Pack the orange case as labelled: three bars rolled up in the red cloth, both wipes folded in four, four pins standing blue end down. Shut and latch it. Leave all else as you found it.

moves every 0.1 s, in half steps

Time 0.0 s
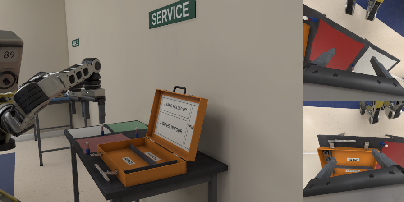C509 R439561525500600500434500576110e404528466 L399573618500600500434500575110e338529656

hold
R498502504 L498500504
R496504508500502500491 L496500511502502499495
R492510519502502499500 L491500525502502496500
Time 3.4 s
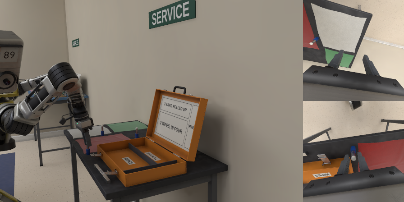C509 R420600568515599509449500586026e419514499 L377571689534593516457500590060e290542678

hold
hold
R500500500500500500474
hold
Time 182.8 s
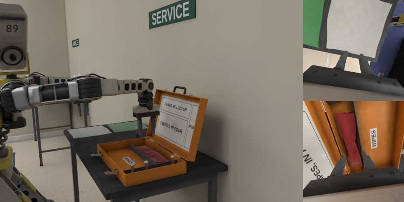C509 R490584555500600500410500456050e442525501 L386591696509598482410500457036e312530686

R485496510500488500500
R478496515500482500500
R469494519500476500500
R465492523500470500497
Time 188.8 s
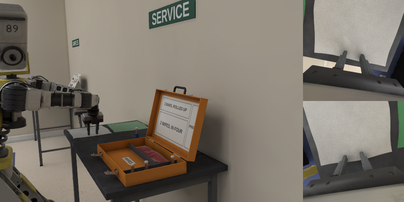C509 R408609652488596525590500543038e417546567 L386609696509598482410500457039e315535686

L500500500
hold
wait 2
L500502500
R501502502 L500506500
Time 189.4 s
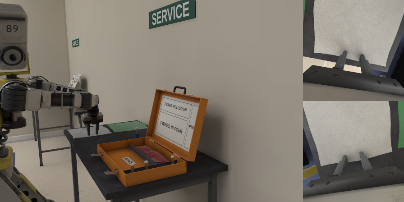C509 R408609652488596525590500543038e417546567 L386610696509598482410500456039e315535686

R500504503 L502508499
R498506501 L500508497
R498506501 L500510497500500500497
R501506502 L499512498500500500496
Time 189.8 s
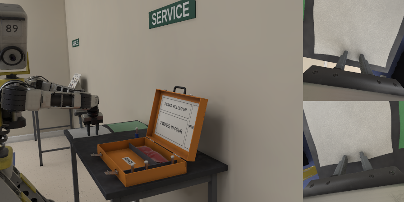C509 R408610652488596525590500543038e417546567 L386610696509598482410501456035e315535687

R500508503
L499510498498500501503
R500506500500500500494 L500510500498500501497
hold
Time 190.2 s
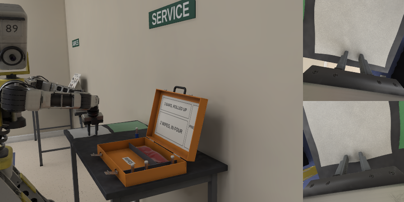C509 R407610652488596525590500543032e417546567 L386610696509598482410500456032e316535687

L497510500
hold
R501506502500500500495 L497510500500500500495
hold
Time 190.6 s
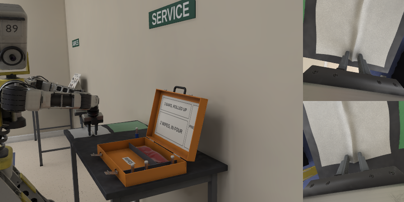C509 R407610652488596525590500543027e417546567 L386610696510598482410501456027e315535687

hold
L497512500
R500506500499500498494 L497512500498500501494
hold
hold
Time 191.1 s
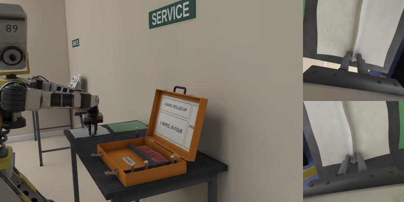C509 R407610652489596525590499543021e417546567 L386610696509598481410500456021e315535687

R500508500 L497510500
R500508500500500500495 L497510500500500500495
R500506500
hold
hold
